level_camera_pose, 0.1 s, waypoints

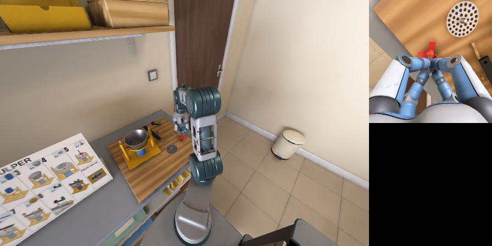R -21 594 605, 0 100 0, -81 0 59, 6, tips 0 -13 156, 12 0 157, 0 12 157, -13 0 157. Base. Camera 701, 0 66 75, 100 0 0
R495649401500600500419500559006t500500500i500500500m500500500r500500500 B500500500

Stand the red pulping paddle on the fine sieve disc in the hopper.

R482627382500600500419500559000t500513493i478500487m500478487r521500487
